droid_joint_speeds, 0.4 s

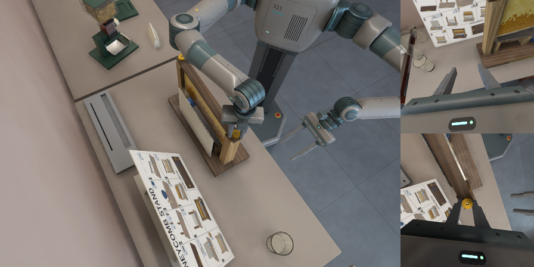R joints 101 13 -89 76 -80 96 -136, 669 -17 338, -1 0 -100, -34 94 0, 31. L joints 94 62 -104 130 -123 44 38, 599 195 238, 54 -45 -72, -67 -74 -4, 66. Torso joints 800. Base. Camera 1086 12 1178, -39 -16 -91, -40 91 1

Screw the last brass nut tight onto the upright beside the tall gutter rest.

[0.06, -0.01, -0.12, -0.02, 0.08, -0.07, 2.08, 0.82, 0.00, 0.00, 0.00, 0.00, 0.00, 0.00, 0.00, 0.48, 0.000, 0.000, 0.000, 0.000]
